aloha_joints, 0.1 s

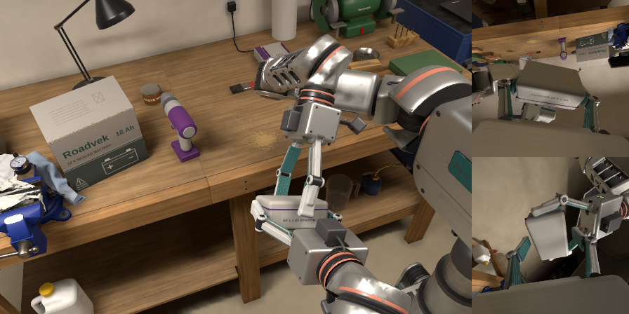R joints 85 45 -42 130 -125 104 -123, 465 -113 323, 49 57 -66, -8 79 61, 100. L joints 59 5 -31 107 -128 96 121, 471 -116 309, -1 -93 -36, 95 -13 30, 113. Torso joints 327. Camera 667 284 886, -18 -69 -70, -94 32 -7
[1.038, 0.084, -0.540, 1.875, -2.232, 1.668, 2.104, 0.79, 1.488, 0.783, -0.739, 2.271, -2.175, 1.818, -2.150, 0.69, 0.327]

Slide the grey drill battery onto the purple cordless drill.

[1.040, 0.085, -0.539, 1.877, -2.232, 1.668, 2.105, 0.72, 1.642, 0.824, -0.759, 2.253, -2.139, 1.977, -2.116, 0.69, 0.327]
